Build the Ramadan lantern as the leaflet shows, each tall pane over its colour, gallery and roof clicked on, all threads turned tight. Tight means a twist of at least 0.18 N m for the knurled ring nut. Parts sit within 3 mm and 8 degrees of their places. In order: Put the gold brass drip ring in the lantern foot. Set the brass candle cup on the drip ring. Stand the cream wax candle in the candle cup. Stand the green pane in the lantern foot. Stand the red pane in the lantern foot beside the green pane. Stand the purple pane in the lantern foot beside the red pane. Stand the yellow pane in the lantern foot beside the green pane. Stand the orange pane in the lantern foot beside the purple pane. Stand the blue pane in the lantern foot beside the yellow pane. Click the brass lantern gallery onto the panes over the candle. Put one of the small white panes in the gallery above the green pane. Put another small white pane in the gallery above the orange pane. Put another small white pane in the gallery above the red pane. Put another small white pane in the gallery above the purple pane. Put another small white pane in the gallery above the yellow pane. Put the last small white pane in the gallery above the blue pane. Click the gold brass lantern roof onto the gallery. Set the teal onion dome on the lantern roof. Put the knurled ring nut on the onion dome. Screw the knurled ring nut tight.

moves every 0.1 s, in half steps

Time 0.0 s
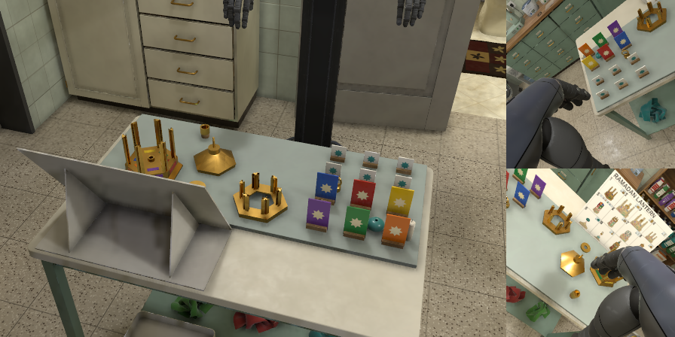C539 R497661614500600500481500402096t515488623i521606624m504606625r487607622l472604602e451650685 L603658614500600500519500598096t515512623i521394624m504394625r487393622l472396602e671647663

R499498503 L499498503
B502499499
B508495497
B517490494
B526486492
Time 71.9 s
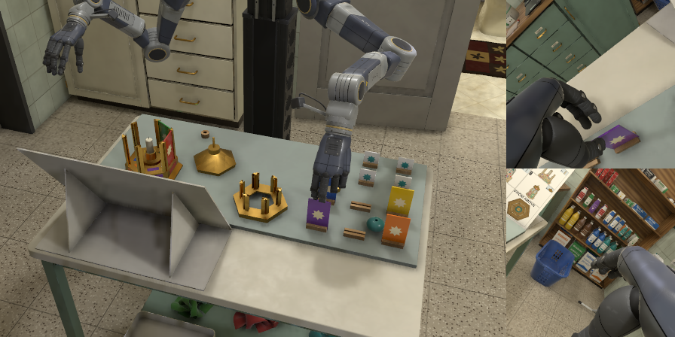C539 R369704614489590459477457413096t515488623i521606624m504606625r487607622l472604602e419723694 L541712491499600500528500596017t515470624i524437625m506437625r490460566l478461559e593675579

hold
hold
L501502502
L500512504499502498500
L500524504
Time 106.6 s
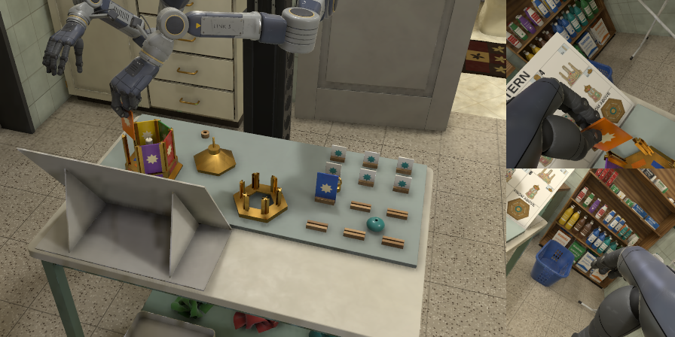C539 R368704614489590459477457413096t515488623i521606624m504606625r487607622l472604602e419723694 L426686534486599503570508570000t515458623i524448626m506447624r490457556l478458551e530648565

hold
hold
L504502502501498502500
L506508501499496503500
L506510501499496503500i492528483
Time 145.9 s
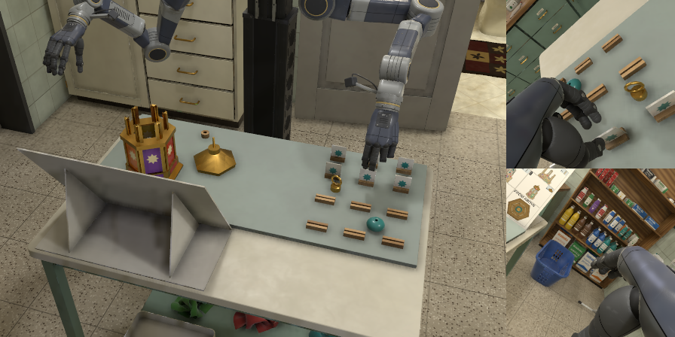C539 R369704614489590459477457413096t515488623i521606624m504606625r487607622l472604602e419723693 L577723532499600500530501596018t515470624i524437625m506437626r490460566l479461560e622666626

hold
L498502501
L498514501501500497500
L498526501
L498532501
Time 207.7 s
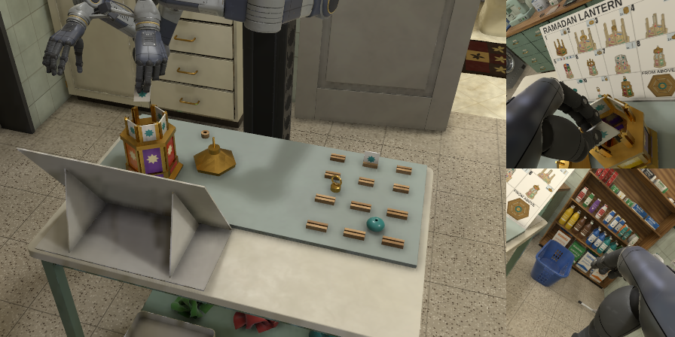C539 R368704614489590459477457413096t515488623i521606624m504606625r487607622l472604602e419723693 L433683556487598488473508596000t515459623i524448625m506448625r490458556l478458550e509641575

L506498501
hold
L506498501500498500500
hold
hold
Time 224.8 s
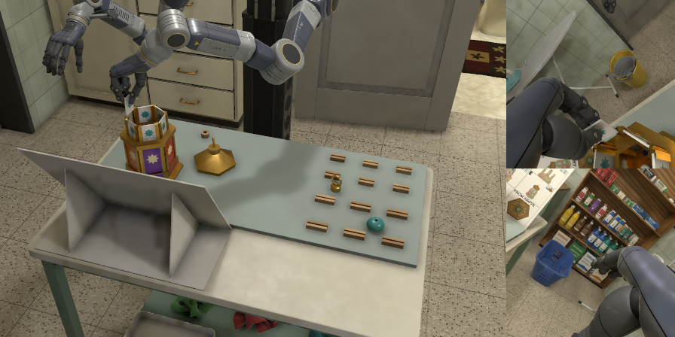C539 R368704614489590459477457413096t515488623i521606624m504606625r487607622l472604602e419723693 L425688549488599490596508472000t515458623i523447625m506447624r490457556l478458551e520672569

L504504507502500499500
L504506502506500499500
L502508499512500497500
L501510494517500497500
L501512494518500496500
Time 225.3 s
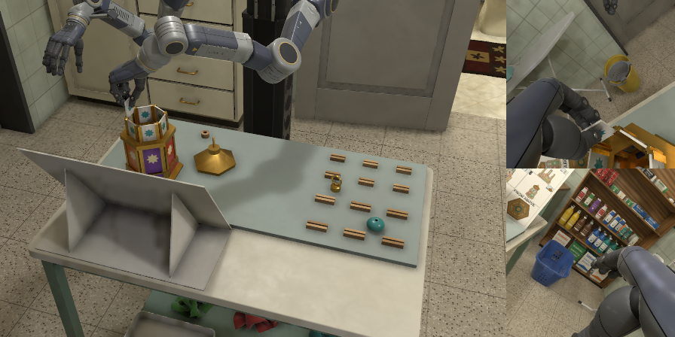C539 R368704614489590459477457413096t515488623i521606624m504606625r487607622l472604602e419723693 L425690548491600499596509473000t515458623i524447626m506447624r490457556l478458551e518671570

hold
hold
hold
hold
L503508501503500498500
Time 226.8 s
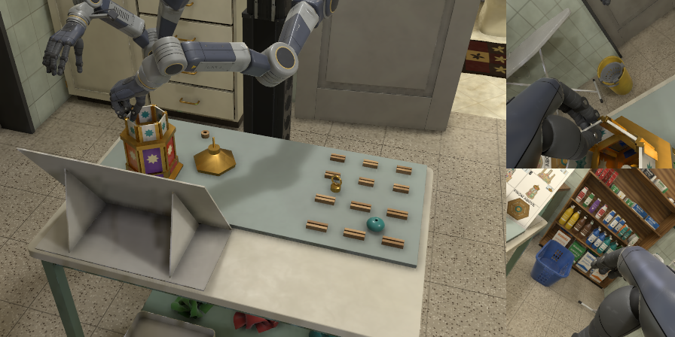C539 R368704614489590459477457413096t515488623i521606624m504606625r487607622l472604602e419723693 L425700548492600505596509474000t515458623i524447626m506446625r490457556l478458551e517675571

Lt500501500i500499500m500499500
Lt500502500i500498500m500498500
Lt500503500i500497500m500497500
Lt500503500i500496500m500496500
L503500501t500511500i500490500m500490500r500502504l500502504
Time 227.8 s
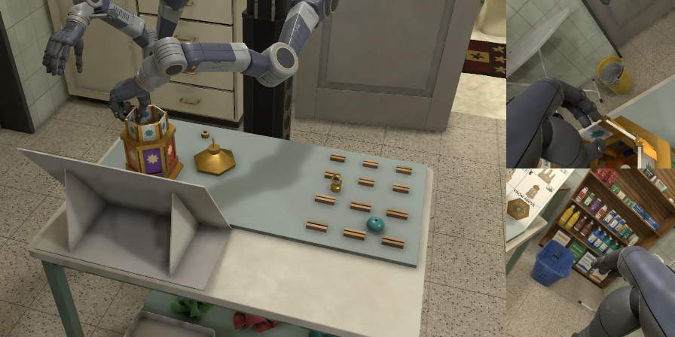C539 R368704614489590459477457413096t515488623i521606624m504606625r487607622l472604602e419723693 L425700548492600505596509474020t515471624i524436625m506436625r490459563l478460557e517675571

L503474501t500500501i500500501r500500502
L503460501t500502501i500498501m500498501r500500502
L511450503500498500500t500511500i500490500m500489500l501500501
L525446506499496498500t500513500i500487500m500486500r500501501
L549454507499488498500e545498482
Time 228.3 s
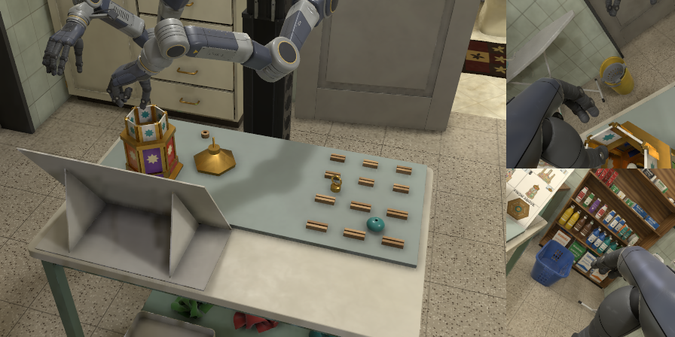C539 R368704614489590459477457413096t515488623i521606624m504606625r487607622l472604602e419723693 L428688548493600504597508476042t515482624i524425625m506424625r490459566l479460559e518671570

L577466511498478497500r500501501
L597484513498474497500m500499500
L605498515500472496500
L604512516499472494500
L599526516500472493500e586542506
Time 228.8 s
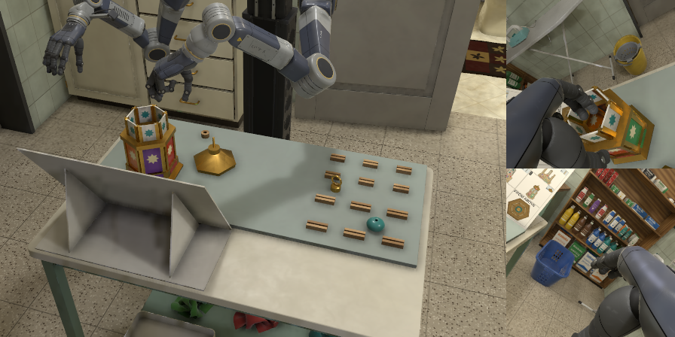C539 R368704614489590459477457413096t515488623i521606624m504606625r487607622l472604602e419723693 L454687551496600500600504501048t515485624i524422626m506421625r490460566l479460559e540680566

L594540515501474494500
L590552513501476494500
L576564509500480496500
L559574508500484496500
L537572507501490497500
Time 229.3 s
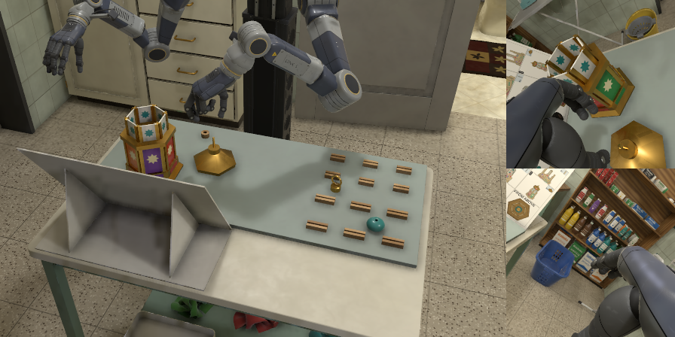C539 R368704614489590459477457413096t515488623i521606624m504606625r487607622l472604602e419723694 L475704553499600500598501521048t515485624i524422626m506421625r490460566l479460559e560696573

L519562505501494497500
L511546503e515522521
L506530501
L503514501
hold
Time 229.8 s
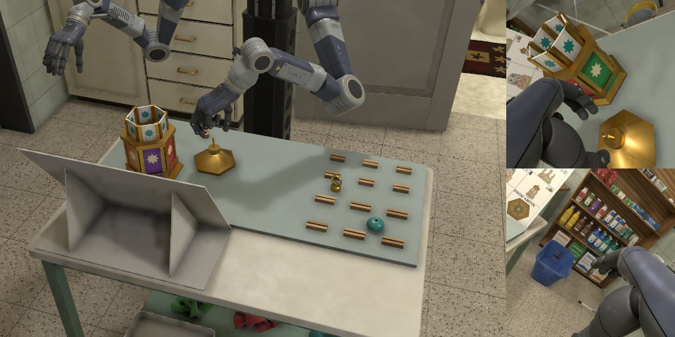C539 R368704614489590459477457413096t515488623i521606624m504606625r487607622l472604602e419723693 L476713553500600500597499523048t515485624i524422626m506421625r490460566l479460559e564702579

L501500502
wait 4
L500498500
hold
hold
L503500501
L503510501
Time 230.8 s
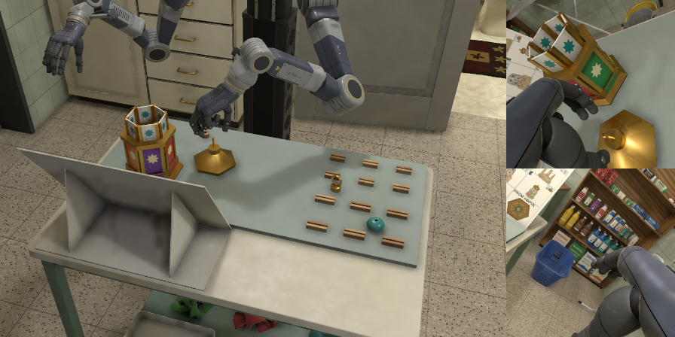C539 R368704614489590459477457413096t515488623i521606624m504606625r487607622l472604602e419723693 L476713553501600500597499523048t515485624i524422626m506421625r490460566l479460559e563702579

L503524501499498503500
L501540502
L502552503
L504548502
L503538501t500495500i500505500m500504500
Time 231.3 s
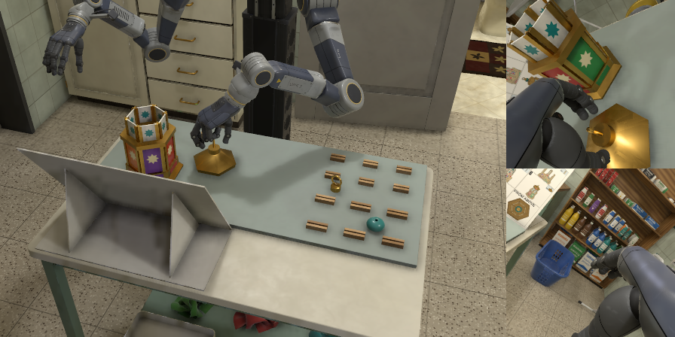C539 R368704614489590459477457413096t515488623i521606624m504606625r487607622l472604602e419723693 L476724553499600500597501523048t515485624i524422626m506421625r490460566l479460559e565709585

L501526502t500487500i500512500m500512500
L501516502i500512500m500512500
L501508502t501493499i499504499m500503499r500500499
Lt502479494i498509497m500508497r500499498l500500498
L503502501t503468487i498514495m500513494r500500497
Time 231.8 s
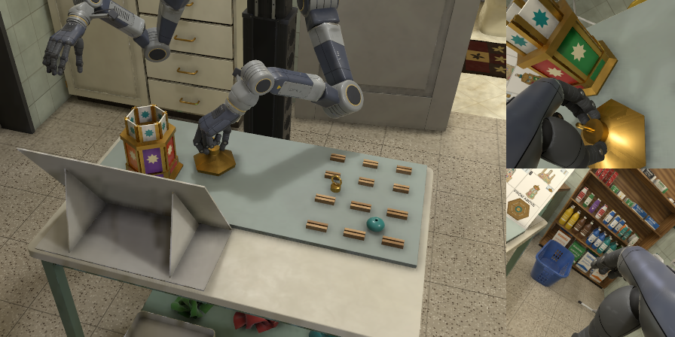C539 R368704614489590459477457413096t515488623i521606624m504606625r487607622l472604602e419723693 L476728553499600500597501523026t515473624i524432625m506432624r490460565l479460559e565711587

Lt504462482i498520493m499518492r500500497l501500497
L501500502t504463482r500500497
Lt504463483i497522493m499519492r500500497l501499498
Lt504466485i496521493m500518493r500500497l500500498
Lt503471488i497517495m500515494l500500498
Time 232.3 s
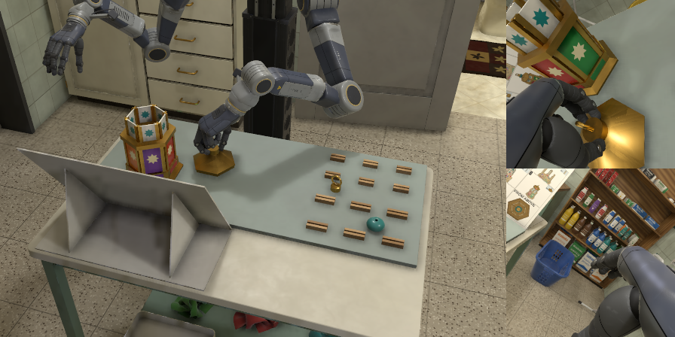C539 R368704614489590459477457413096t515488623i521606624m504606625r487607622l472604602e419723693 L476728553499600500597501524022t515471624i525433625m505433624r490460561l479460555e565711587

L502496503t502477492i498513496m501510496r500499497l500500498
L502490503t502482494i498511497m501508497l500499498
L501478502t501484496i498509498m501507498r500499498l500499498
L500464500t501486496i498508498m500507498r500499498l500499498
L500444500t501487496i498509498m500506498e497468469
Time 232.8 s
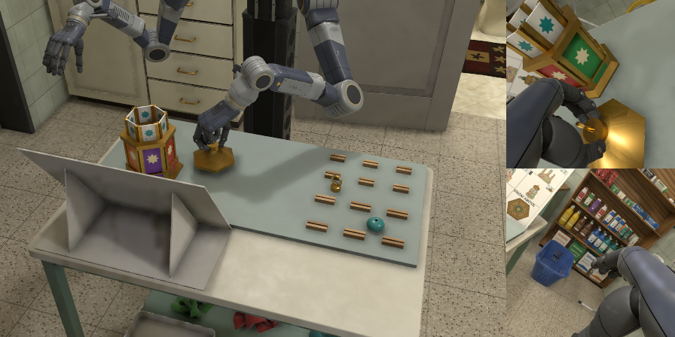C539 R368704614489590459477457413096t515488623i521606624m504606625r487607622l472604602e419723693 L476724553499600500597501523024t514472624i524433625m506433625r490459557l478459552e564709585

L500422500i498508498r500499499l500499499e494454457
L494404499500496500500t502484496i498510498m500508498r499499499e486446450
L487394498498494501500t503479493i498512496m500510496r499498499e476438449
L480390498499492503500t503476492i498514496m500512496e467432450
L472392496499488503500i498513496m500511496e459428452
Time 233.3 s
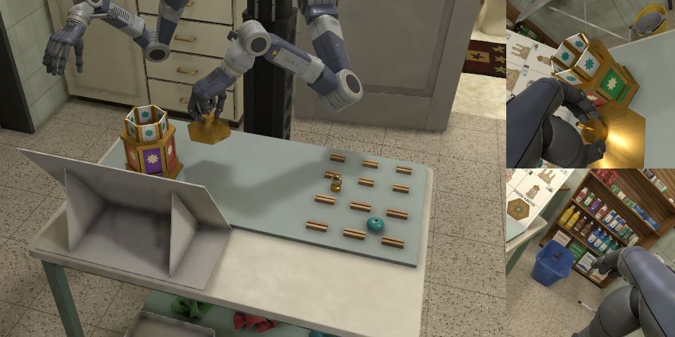C539 R368704614489590459477457413096t515488623i521606624m504606625r487607622l472604602e419723693 L473699553499600499596501527024t514472624i524434625m506433624r490457556l478458551e560694572

L461398494499484503500t503477492i498512496m499510496e450426458
L450404491498480504500t503478493e443424465
L436418488499472506500t503479494i498511497m500509497e437428473
L422436487497468507500t503480494
L414460487494466506500t502481494i499510497m500508497
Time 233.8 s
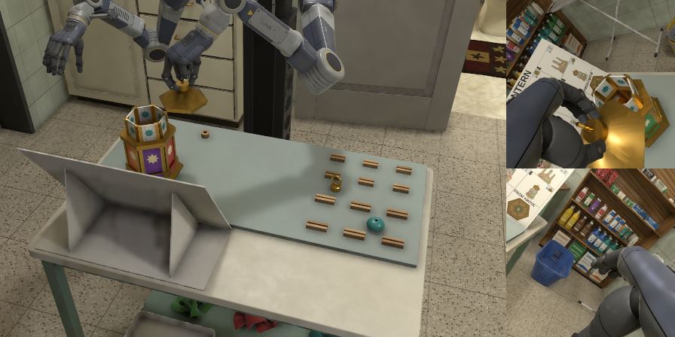C539 R368704614489590459477457413096t515488623i521606624m504606625r487607622l472604602e419723693 L457675550496600498588505548024t515472624i524433625m506433625r490457556l478458551e543674564

L413486485494464506500t502482495m500508497
L423508486496468505500t502483495i498509497m500507497
L440524490496474505500t502484495
L461530494496482505500i498509498
L485528498t502481494i499510497m500508497
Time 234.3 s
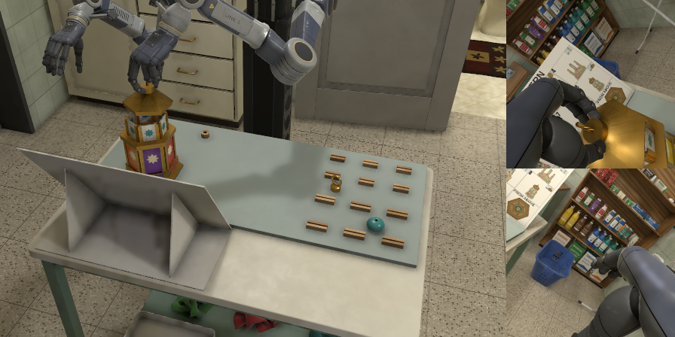C539 R368704614489590459477457413096t515488623i521606624m504606625r487607622l472604602e419723693 L437677547493600493572510569024t515472624i524433625m506433624r490457556l478458551e527670566

L499518498498498501500t503477492i498513496m500510496
Lt503476492m500511496
L504500502
L502498503
hold
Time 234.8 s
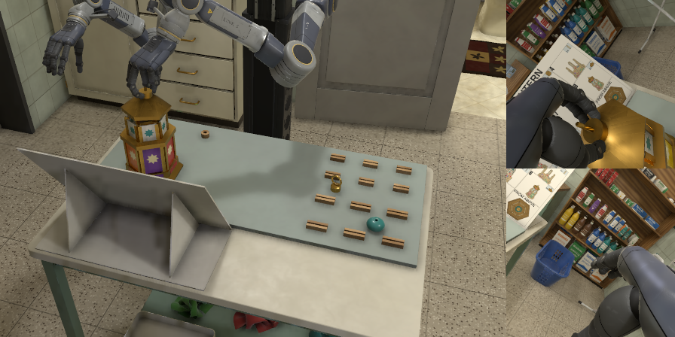C539 R368704614489590459477457413096t515488623i521606624m504606625r487607622l472604602e419723693 L437680546493599492571511570023t515472624i524434625m506433624r490457556l478458551e527672566

L504500502498498501500t503478493i498512497m500510497
L505500504499494503500
L503502505499492503500t503480494i498511497m500509497
L502502503499492503500t502481494
L502504503501492502500t502483495i499510497m500508497e502498499
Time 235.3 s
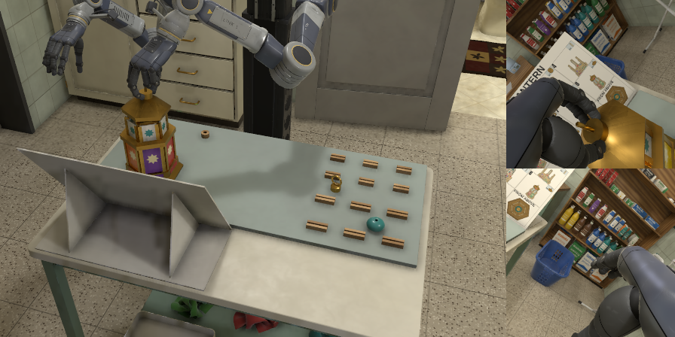C539 R368704614489590459477457413096t515488623i521606624m504606625r487607622l472604602e419723693 L437681547491599491567512573024t515472624i524434625m506433625r490457556l478458551e527673567

L504504502t502484495i499509497m500507497
L504502502t502484496
L504504502t502485496i498508498
L504506502t502481495i498510498m499508497
L503504501t503479493i498510497m499509496
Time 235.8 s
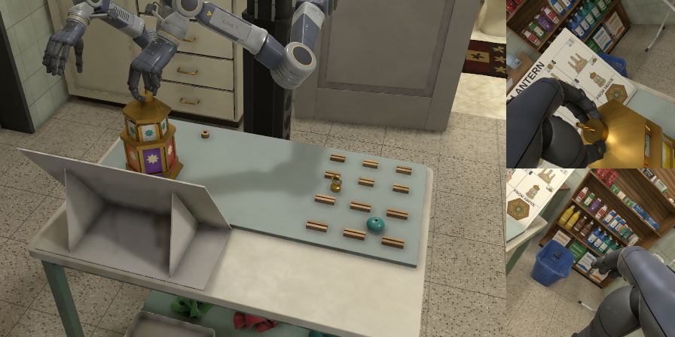C539 R368704614489590459477457413096t515488623i521606624m504606625r487607622l472604602e419723694 L437683547491599492566512574024t515473624i524434625m506433624r490457556l478458551e528673566

L500502500i498511497
L498500497t502481494i498510497m500508497
L497500495500498500500
L498502497503498498500
L499504498506500494500
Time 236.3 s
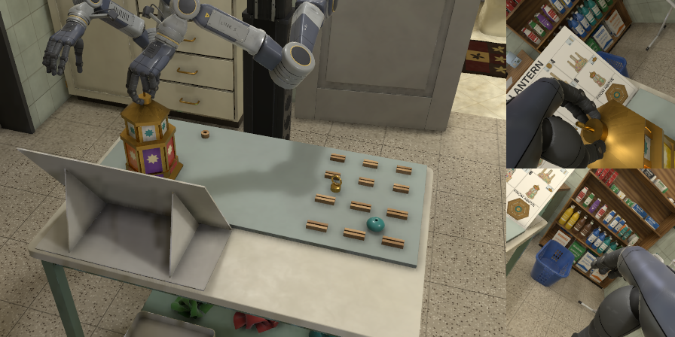C539 R368704614489590459477457413096t515488623i521606624m504606625r487607622l472604602e419723693 L436684546492599493565510575024t514472624i524434625m505433624r490457556l478458551e527673567

L499502498507502493500
L499502498507500493500
L500504500506500494500
L500502500
L503500501502500499500
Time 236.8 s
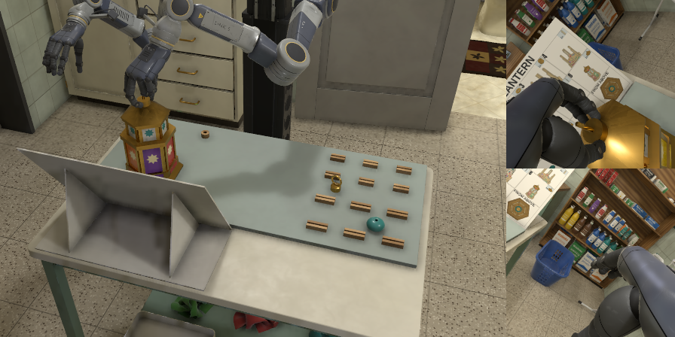C539 R368704614489590459477457413096t515488623i521606624m504606625r487607622l472604602e419723693 L435685545498600498566503575024t514472624i524433625m505433624r490457556l478458551e524671567

hold
hold
L502504503
L502510503
L503516501
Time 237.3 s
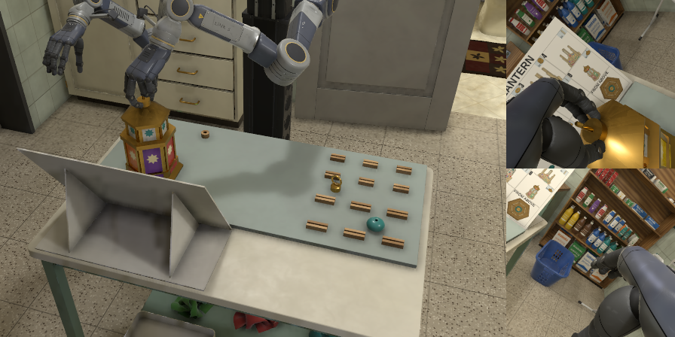C539 R368704614489590459477457413096t515488623i521606624m504606625r487607622l472604602e419723693 L435685545498600498566503575023t514472624i524433625m505433624r490457556l478458551e524671567

L503522501t503480494i498511496m501510496
L503528501t503478493i498512496
L503532501t504475492i498514496m500511496
L503536501t504470489i498515496m500513496
Lt504468487i498516495m500514495
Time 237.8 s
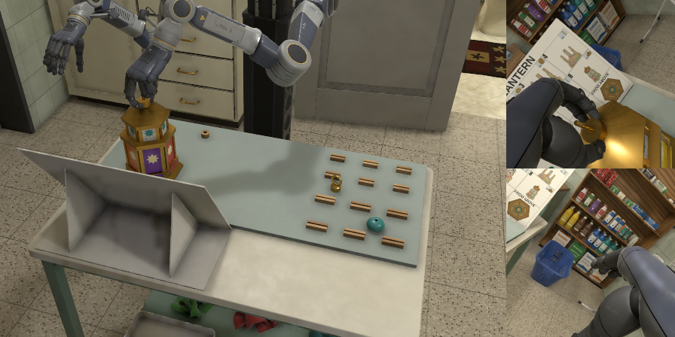C539 R369703614489590459477457413096t515488623i521606624m504606625r487607622l472604602e419723693 L435686545496600497566505575023t514472624i524433625m506433624r490457556l478458551e524673567

L502528503
L501518502
L501508502t504470488m499513495
L502500503t503472489i497515496m499512496
L502492503t503474491i498513497m500511497
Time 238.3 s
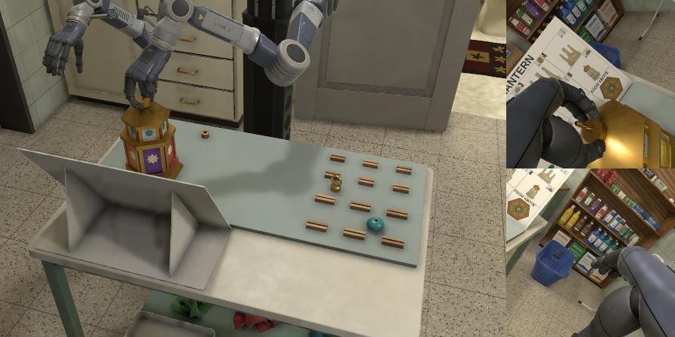C539 R368704614489590459477457413096t515488623i521606624m504606625r487607622l472604602e418723693 L435686545498600499566502575023t514472624i524433625m505433624r490457556l478458551e524672567

L502488503t503477492i498512497m501510497
L502488503t503480493i498511497m501509497
Lt502483495i498508498m500507498
Lt501487496i499507498m500505498
L502490503t501489497i499506498m500505498
R504498502t500504501i500496501m500496500r500496500l500497502 Lt501490497i499505498m500504498
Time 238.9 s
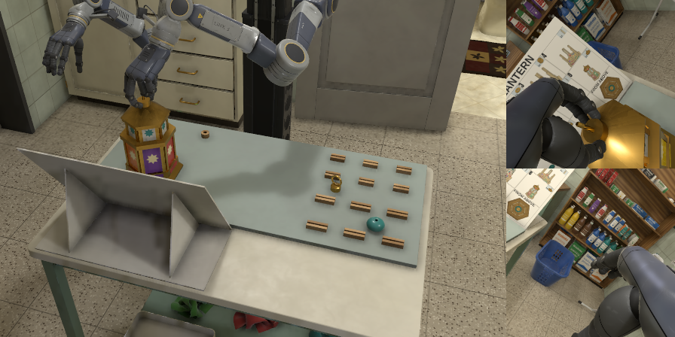C539 R368704614489590459477457413096t515488623i521606624m504606625r487607622l472604602e419723694 L435685545498600499566502575024t515472624i524433625m506432625r490457556l478458551e523671568

R511492498500498500500t500512501i500488501m500488500r500488500l500491505 L502496503t501487496i499507498m500506497
R521486492498494501500i500487501m500488500r500488500e498502485 L502502503t501487497m500506498
R544484480494488501500t500512500i500489500m500488500r500488500l501491504e514514466 Lt500496500i500502500m500502500
R566488466489484502500t500512500i500489500m500488500r500488500l501490503e529522463 L504498502t500501500i500499500m500499500
R581496457488482503500t500513500i500489500m500488500r500488500l500490502 L504494502t500502500i500498500m500498500
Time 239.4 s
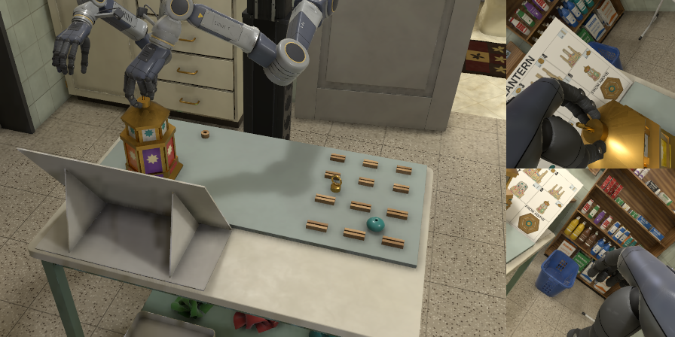C539 R377701609492588454484453413069t515505624i521588626m504589625r488589622l473591608e421725688 L435685545498600499566502575026t515473624i524432625m506431625r490457556l478458551e523671568

R589502454487480501500t500506500i500499500m500499500r500495500l500495501 L504484502t500504500i500497500m500497500
R592504451487478501500t501523497i500490499m500495499r500496500l500495500 L504466502t500504500i500496500m500496500e493472497
R592506451486476499500t500501500i500499500m500499500r500497500 L503452501t500508500i500494500m500494500r500502504l501502503
R591508449486478499500t501519497i500487499m500491499 L503448501i500495500r500501503l500501503
R591510449486478499500t499492501i500501500m500497500 L504452500t500504500m500498500r500502506l501502505
